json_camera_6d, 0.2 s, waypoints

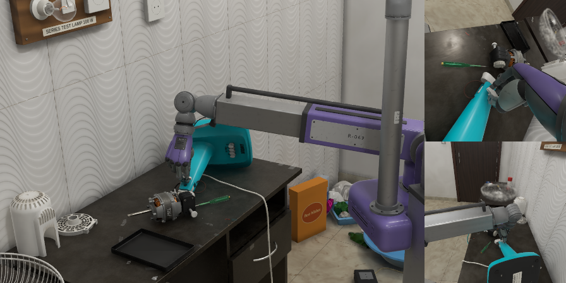R -82 108 1996, 3 79 62, -24 60 -76, 8, tips 16 36 121, 23 60 122, 6 58 124, -8 29 65, -17 31 56. Camera 898, -5 -93 -37
{"arm": {"position": [-0.082, 0.108, 1.996], "rotation": [0.971, 0.122, -0.208, -0.239, 0.604, -0.760], "gripper": 0.008, "thumb": [0.016, 0.036, 0.121], "index": [0.023, 0.060, 0.122], "middle": [0.006, 0.058, 0.124], "ring": [-0.008, 0.029, 0.065], "little": [-0.017, 0.031, 0.056]}}

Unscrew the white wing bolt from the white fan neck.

{"arm": {"position": [-0.082, 0.108, 1.996], "rotation": [0.972, 0.120, -0.204, -0.235, 0.605, -0.761], "gripper": 0.008, "thumb": [0.016, 0.036, 0.121], "index": [0.023, 0.061, 0.122], "middle": [0.004, 0.057, 0.123], "ring": [-0.008, 0.029, 0.066], "little": [-0.017, 0.031, 0.057]}}
